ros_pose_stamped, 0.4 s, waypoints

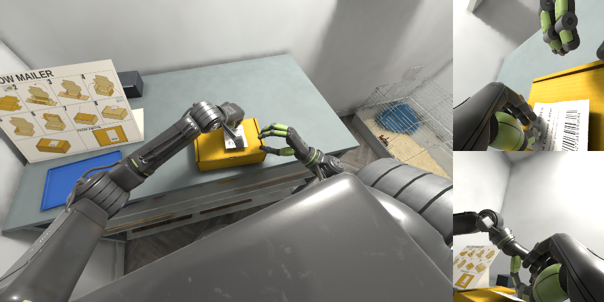R 318 -260 140, 56 77 -31, 51 -3 86, 23, tips 15 28 124, 21 66 125, 3 66 125, -13 67 122, -28 69 110. L 447 -215 92, 24 -6 -97, -38 92 -14, 9, tips 18 -35 124, 21 -59 126, 4 -60 126, -12 -60 122, -28 -62 109. Base. Head -24 59. Camera 80 -29 602, 47 -21 -86, -41 -91 0
right_pose: {position: {x: 0.3180, y: -0.2603, z: 0.1398}, orientation: {x: 0.411, y: 0.695, z: 0.587, w: 0.056}}
right_gripper: {position: 0.0233}
right_thumb: {thumb_x: 0.0153, thumb_y: 0.0279, thumb_z: 0.1241}
right_index: {index_x: 0.0206, index_y: 0.0664, index_z: 0.1249}
right_middle: {middle_x: 0.0035, middle_y: 0.0658, middle_z: 0.1253}
right_ring: {ring_x: -0.0126, ring_y: 0.0670, ring_z: 0.1216}
right_little: {little_x: -0.0277, little_y: 0.0690, little_z: 0.1096}
left_pose: {position: {x: 0.4467, y: -0.2152, z: 0.0924}, orientation: {x: -0.199, y: 0.972, z: -0.051, w: 0.111}}
left_gripper: {position: 0.0091}
left_thumb: {thumb_x: 0.0184, thumb_y: -0.0352, thumb_z: 0.1243}
left_index: {index_x: 0.0211, index_y: -0.0591, index_z: 0.1255}
left_middle: {middle_x: 0.0039, middle_y: -0.0595, middle_z: 0.1256}
left_ring: {ring_x: -0.0122, ring_y: -0.0597, ring_z: 0.1217}
left_little: {little_x: -0.0278, little_y: -0.0622, little_z: 0.1089}
base: {forward: 0.0000, left: 0.0000, turn_left: 0.000}
head: {pan: -0.418, tilt: 1.029}

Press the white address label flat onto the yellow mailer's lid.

right_pose: {position: {x: 0.2971, y: -0.3267, z: 0.1691}, orientation: {x: 0.411, y: 0.695, z: 0.587, w: 0.055}}
right_gripper: {position: 0.0235}
right_thumb: {thumb_x: 0.0149, thumb_y: 0.0276, thumb_z: 0.1241}
right_index: {index_x: 0.0206, index_y: 0.0665, index_z: 0.1249}
right_middle: {middle_x: 0.0035, middle_y: 0.0660, middle_z: 0.1254}
right_ring: {ring_x: -0.0129, ring_y: 0.0664, ring_z: 0.1215}
right_little: {little_x: -0.0277, little_y: 0.0692, little_z: 0.1096}
left_pose: {position: {x: 0.4492, y: -0.2121, z: 0.0827}, orientation: {x: -0.201, y: 0.972, z: -0.048, w: 0.112}}
left_gripper: {position: 0.0151}
left_thumb: {thumb_x: 0.0139, thumb_y: -0.0292, thumb_z: 0.1252}
left_index: {index_x: 0.0211, index_y: -0.0594, index_z: 0.1256}
left_middle: {middle_x: 0.0040, middle_y: -0.0587, middle_z: 0.1251}
left_little: {little_x: -0.0279, little_y: -0.0621, little_z: 0.1089}
base: {forward: 0.0001, left: 0.0000, turn_left: 0.000}
